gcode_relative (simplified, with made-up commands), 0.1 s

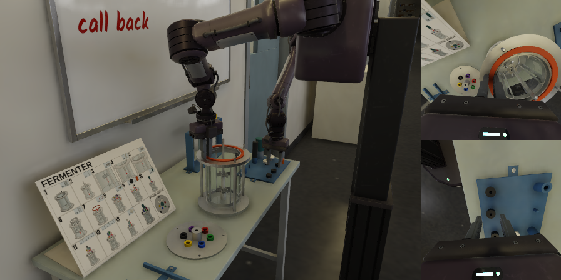R 277 -348 59, 0 0 -100, 100 -7 0, 40. L 434 36 225, 1 1 -100, -56 -83 -1, 10. Base. Camera -51 1050 691, 39 -85 -34, -91 -41 -2

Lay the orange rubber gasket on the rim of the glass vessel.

T2 G91 G1 X-0.2 Y0.1 Z0.3 A0.0 B0.0 C0.0 S22.3
